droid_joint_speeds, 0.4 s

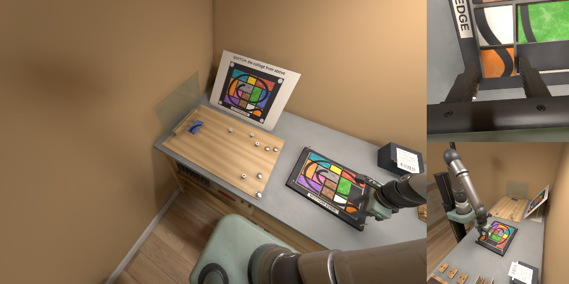R joints 44 26 17 125 -14 32 -101, 396 -200 55, 0 0 -100, 100 -10 0, 51. Torso joints 510. Base. Camera -6 187 690, 49 30 -82, 53 -85 0

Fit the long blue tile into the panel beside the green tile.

[-0.29, -0.25, 0.12, 0.19, 0.08, 0.05, 0.33, 0.17, 0.000, 0.000, 0.000, 0.000]
